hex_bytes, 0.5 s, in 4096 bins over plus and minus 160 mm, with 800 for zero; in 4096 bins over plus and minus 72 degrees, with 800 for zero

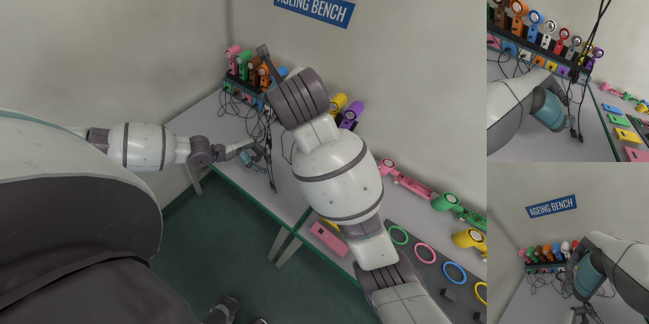R 78 378 498, -44 71 56, 78 -1 62, 0, tips 24 45 133, 29 60 134, 9 56 79. L 83 659 439, 75 53 -39, -46 -1 -89, 11, tips 21 -36 153, 23 -81 154, 9 -54 93. Base. Camera 743, 0 82 57, 100 0 0

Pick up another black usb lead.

800800800800800800FFF800800800800800800800800800800800800800800800FB680479F804809853801800800800800800800
